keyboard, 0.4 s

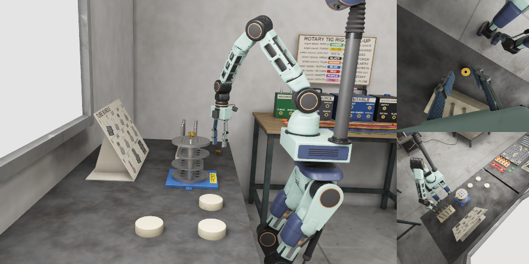R 124 448 1690, -1 100 0, 69 0 -72, 52. Base. Camera 1360, 1 23 97, 100 -4 0

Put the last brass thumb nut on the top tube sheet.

> a5 f20 s12
